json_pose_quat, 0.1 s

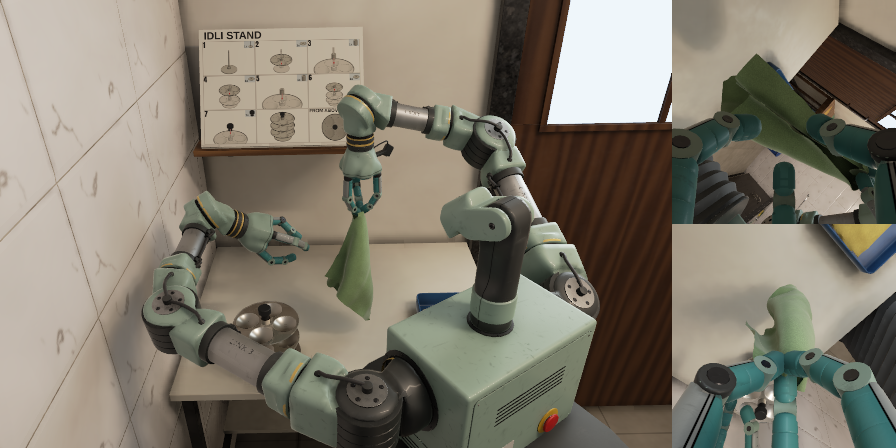R 510 -105 355, -1 -1 -100, -94 35 0, 0, tips 0 -6 147, 6 3 145, -9 6 148. L 568 37 270, -14 -81 -57, 80 -43 41, 39, tips 0 27 147, 24 -14 146, -24 -14 147. Base. Camera -377 534 959, 72 -47 -51, -55 -84 -2
{"right": {"position": [0.510, -0.105, 0.355], "rotation": [0.006, 0.572, -0.820, 0.003], "gripper": 0.000, "thumb": [0.000, -0.006, 0.147], "index": [0.006, 0.003, 0.145], "middle": [-0.009, 0.006, 0.148]}, "left": {"position": [0.568, 0.037, 0.270], "rotation": [0.381, 0.803, 0.375, -0.264], "gripper": 0.039, "thumb": [0.000, 0.027, 0.147], "index": [0.024, -0.014, 0.146], "middle": [-0.024, -0.014, 0.147]}, "base": [0.000, 0.000, 0.000]}

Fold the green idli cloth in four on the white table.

{"right": {"position": [0.511, -0.107, 0.354], "rotation": [0.005, 0.572, -0.820, 0.002], "gripper": 0.004, "thumb": [0.000, 0.008, 0.138], "index": [-0.009, -0.005, 0.135], "middle": [0.010, -0.005, 0.135]}, "left": {"position": [0.569, 0.035, 0.269], "rotation": [0.380, 0.804, 0.374, -0.264], "gripper": 0.040, "thumb": [0.000, 0.028, 0.147], "index": [0.024, -0.014, 0.147]}, "base": [0.005, 0.002, -0.094]}
